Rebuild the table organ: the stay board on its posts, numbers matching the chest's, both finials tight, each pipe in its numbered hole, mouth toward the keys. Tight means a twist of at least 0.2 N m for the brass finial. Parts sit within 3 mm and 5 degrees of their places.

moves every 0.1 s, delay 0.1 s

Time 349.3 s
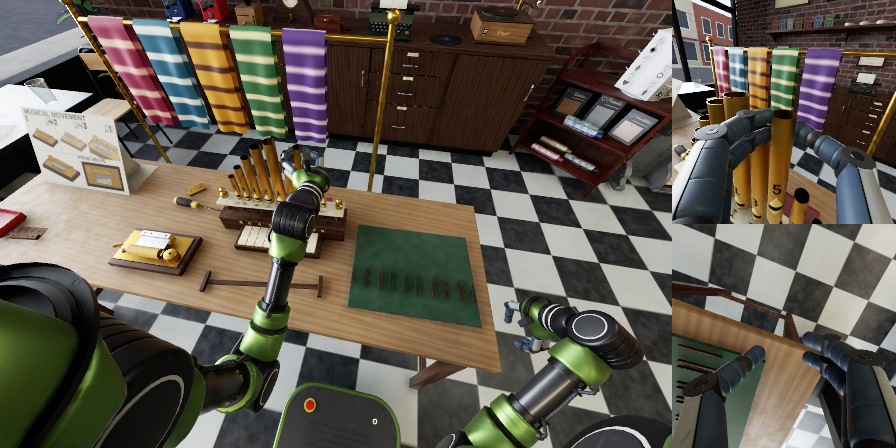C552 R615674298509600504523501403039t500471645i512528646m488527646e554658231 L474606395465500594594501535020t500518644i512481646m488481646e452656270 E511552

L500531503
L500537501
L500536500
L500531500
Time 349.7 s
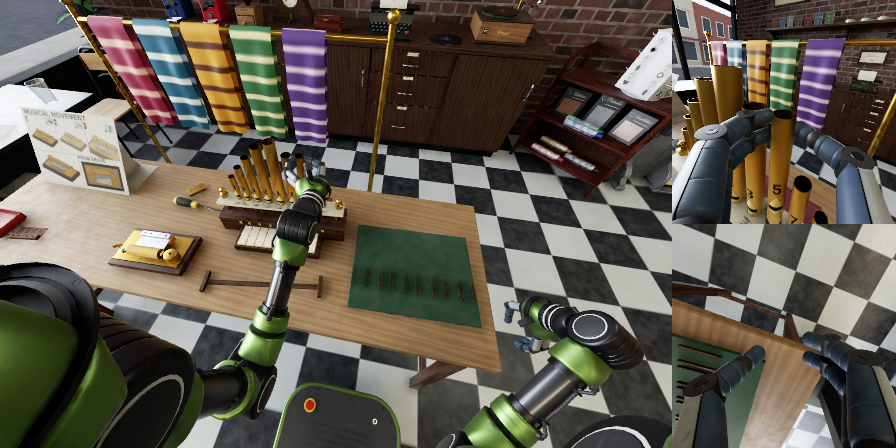C552 R615674298509600504523501403039t500471645i512528646m488527646e554658231 L474617396465500594594501535020t500518644i512481646m488481646e450657266 E511552

L499523500
L499516500
L499510499
L500506499
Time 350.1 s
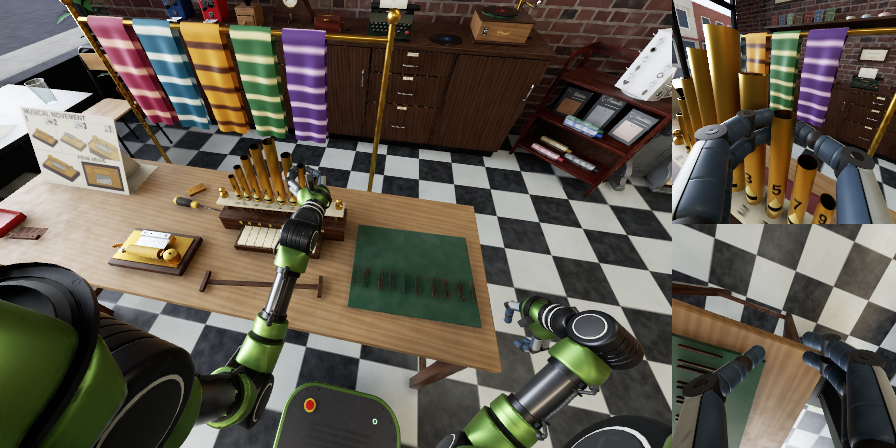C552 R615674298509600504523501403039t500471645i512528646m488527646e554658231 L474624397465500594594501535020t500518644i512481646m488481646e449657263 E511552

L500503499
hold
hold
L499501499499500500500t500481493i500518493m500519492
L499500499t500494498i500506498m500507498
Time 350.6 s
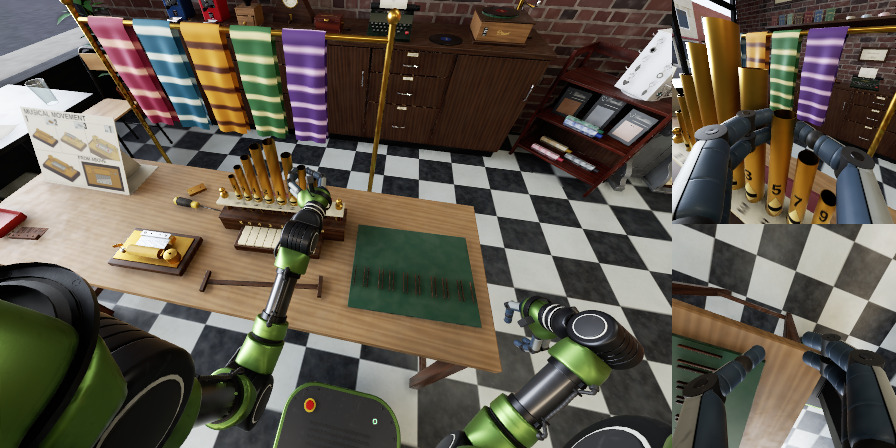C552 R615674298509600504523501403039t500471645i512528646m488527646e554658231 L474625397465499594594501535020t500518644i512481646m488481646e449657263 E511552

Lt500501500i500499500m500499500
L499500500500499499500t500502500i500498500m500498500
L499501500500494499500t500502500i500497500m500497500
L499501501500488499500
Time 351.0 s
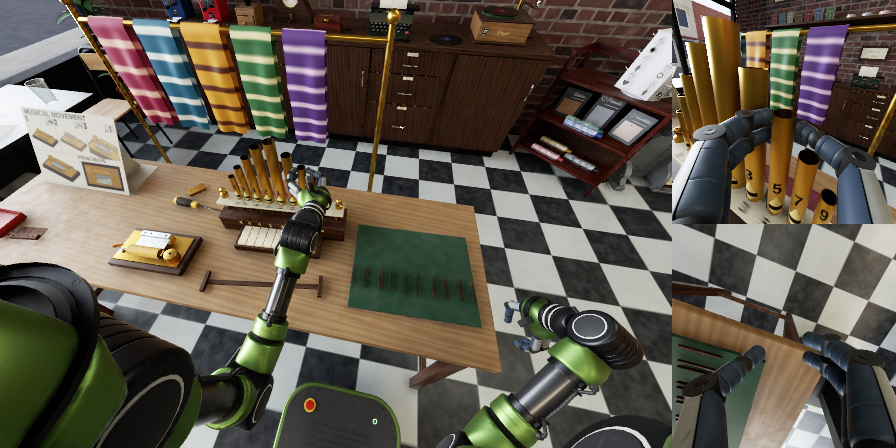C552 R615674298509600504523501403039t500471645i512528646m488527646e554658231 L474625397465500594594501535025t500521644i512479646m488479646e449657263 E511552

L500500500500483499500i500499500
L501498500501480500500t500501500i500499500m500499500
L502498500501480500500t500502501i500499500m500499500
L502498500501480500500t500503501m500499500
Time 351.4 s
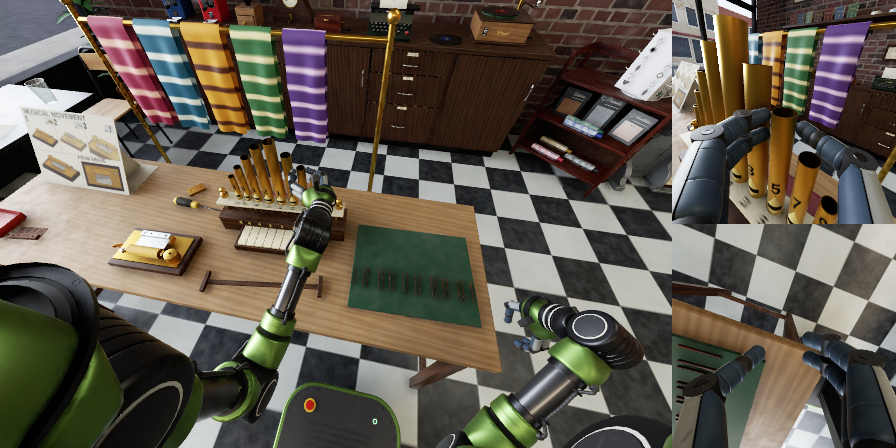C552 R615674298509600504523501403039t500471645i512528646m488527646e554658231 L474626397448501585585501552028t500522644i512478646m488477646e453656269 E511552

L501498500501480500500i500499500m500499500
L501498500501480500500
L500498500501486500500
L500498499500492499500
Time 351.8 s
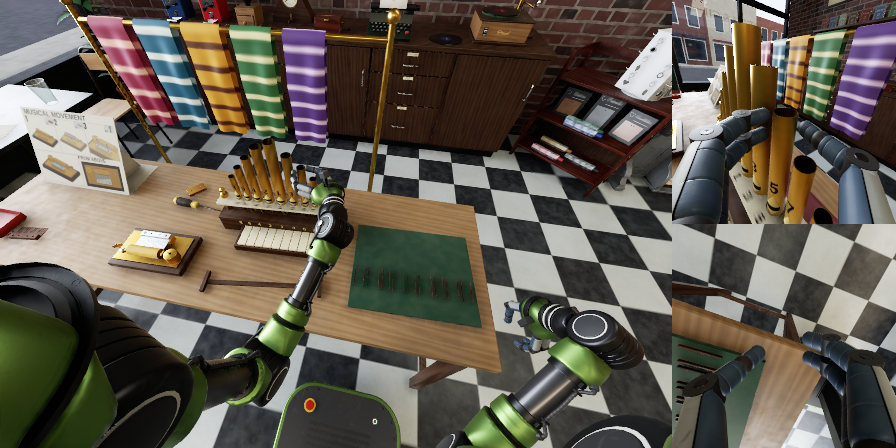C552 R615674298509600504523501403039t500471645i512528646m488527646e554658231 L474625397432500574574500568031t500524645i512477646m488477646e457655274 E511552

hold
Lt500496500i500504500m500504500
L499499499500500500500m500505500
Lt500495500i500505500
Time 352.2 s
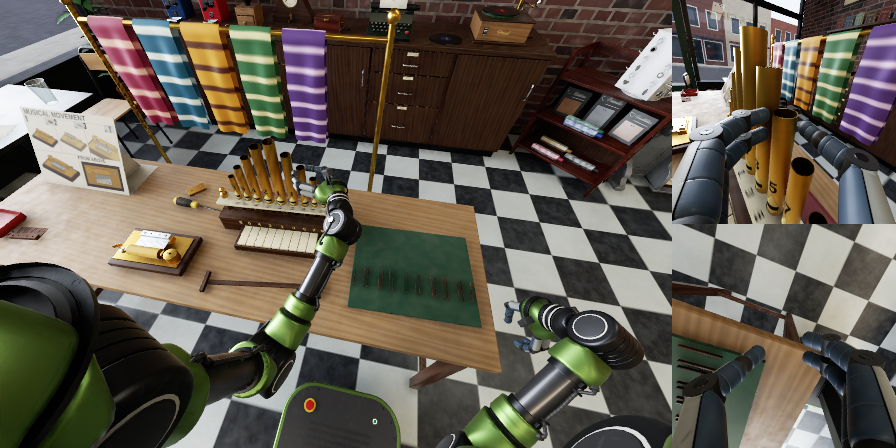C552 R615674297509600504523501403039t500471645i512528646m488527646e554658231 L474625397427500569569500573028t500522645i512478646m488478647e460654276 E511552

Lt500498500i500501500m500501500
Lt500492497i500505498m500506498
Lt500486494i500510496m500511496
Lt500485494i500512496m500512496
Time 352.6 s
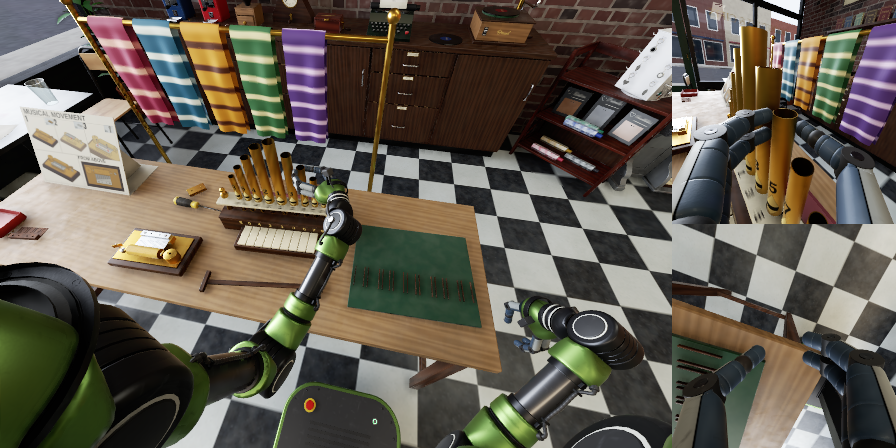C552 R615674297509600504523501403039t500471645i512528646m488527646e554658231 L474625397427500569569500573023t500520645i512480646m488480647e460654276 E511552

Lt500485494i500513496m500513496
hold
hold
L498500499500506500500
L498500499500512500500
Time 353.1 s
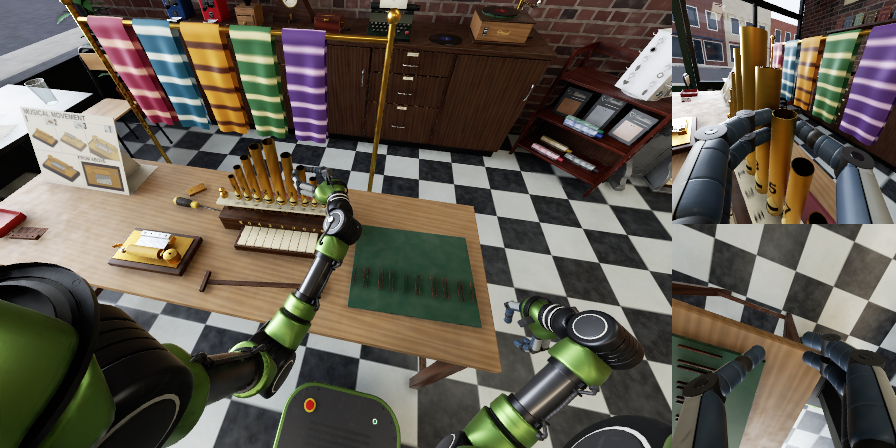C552 R615674297509600504523501403039t500471645i512528646m488527646e554658231 L474625397427500569569500573021t500518644i512481646m488481646e460654276 E511552

L497500498500516500500
L497500498500518500500
L496500498500519500500
L497500498500519500500
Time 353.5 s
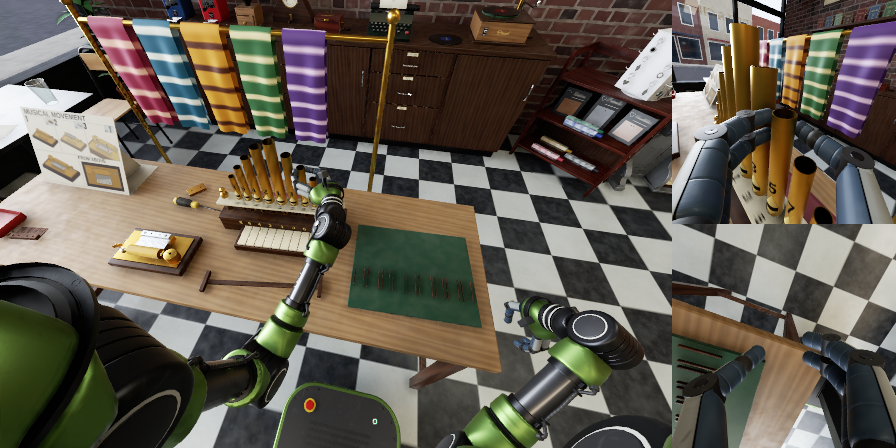C552 R615674298509600504523501403039t500471645i512528646m488527646e554658231 L474625397439500579579500561021t500518644i512481646m488481646e455656272 E511552

L497500497500519500500
L497500497501518500500
L498499498501513499500
Lt500489496i500509497m500510497
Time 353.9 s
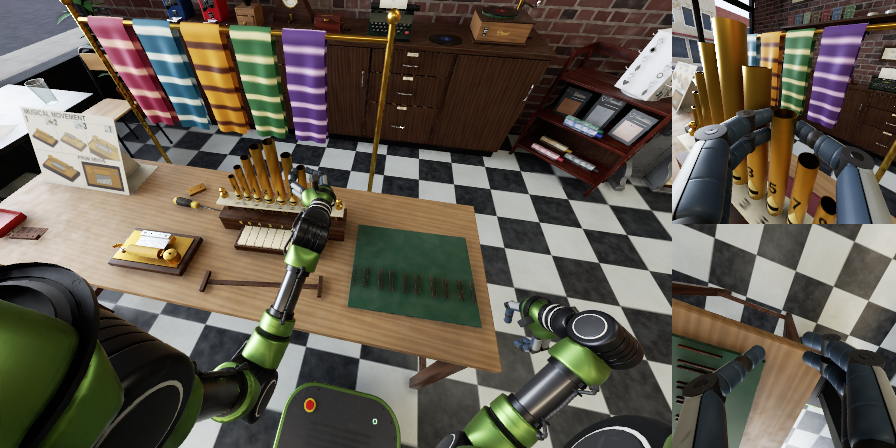C552 R615674298509600504523501403039t500471645i512528646m488527646e554658231 L474625397457500590590500543021t500518644i512481646m488481646e450657265 E511552

Lt500496499i500503499m500503499
Lt500501500i500499500m500499500
Lt500502500i500498500m500498500
L499499498t500503500i500497500m500498500
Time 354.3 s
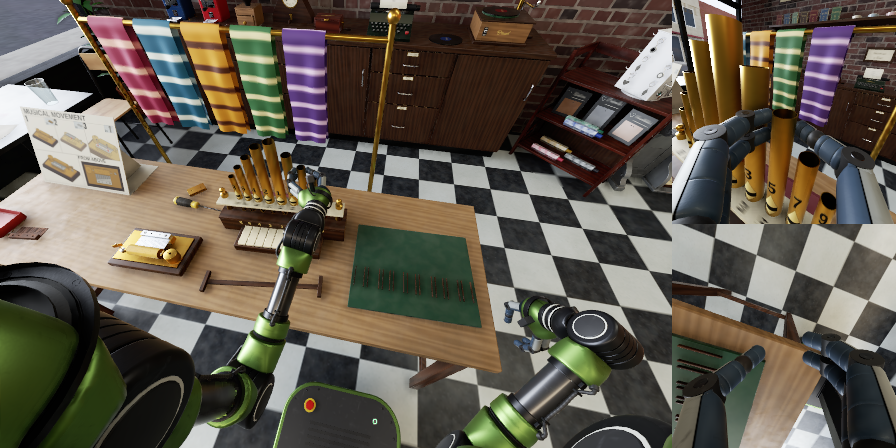C552 R615674298509600504523501403039t500471645i512528646m488527646e554658231 L474625397463500593593499537024t500520645i512480646m488480647e449657264 E511552

L500499497i500498500m500498500
L501499495
L502499494t500501500i500499500
L502499492t500502500m500499500
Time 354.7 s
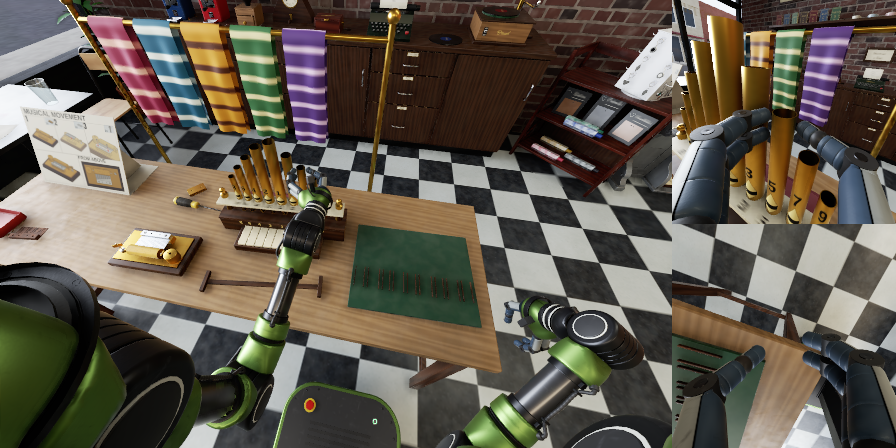C552 R615674298509600504523501403039t500471645i512528646m488527646e554658231 L474625396463500593593499537028t500522645i512478646m488478647e449657263 E511552

L504498485t500502501
L505497476t500505501i500495500m500495500
L504498463t500513500i500487500m500488500
L501503452t500512500
